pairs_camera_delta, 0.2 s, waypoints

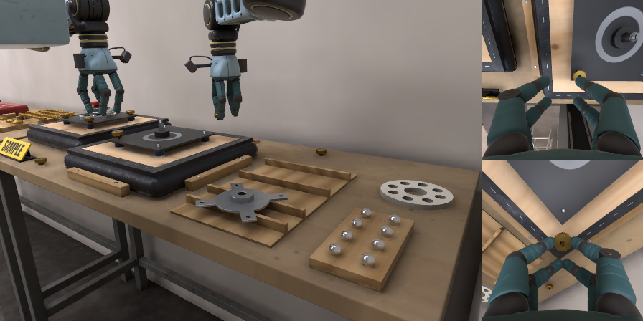R -34 -118 844, 5 95 31, -24 -29 93, 19, tips 19 -17 130, 19 18 131, -19 6 127, -19 -6 127. L -325 -125 815, 2 95 30, 80 16 -58, 36, tips 18 26 131, 19 -26 131, -19 -26 131, -19 26 131. Base. Camera 255, -3 -95 -30

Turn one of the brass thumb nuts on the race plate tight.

R: position x=-37 y=+10 z=-2 rotation rx=-0.8 ry=-8.7 rz=-1.6 grip=-15 thumb thumb_x=+0 thumb_y=+9 thumb_z=-3 index index_x=+0 index_y=-15 index_z=-6 middle middle_x=+0 middle_y=-3 middle_z=-2 ring ring_x=+0 ring_y=+3 ring_z=-2 | L: position x=+20 y=+30 z=-23 rotation rx=-0.4 ry=+0.1 rz=-0.4 index index_x=+0 index_y=+0 index_z=+0 middle middle_x=+0 middle_y=+0 middle_z=+0 ring ring_x=+0 ring_y=+0 ring_z=-1 | base forward=+0 left=+0 turn_left=+0.0
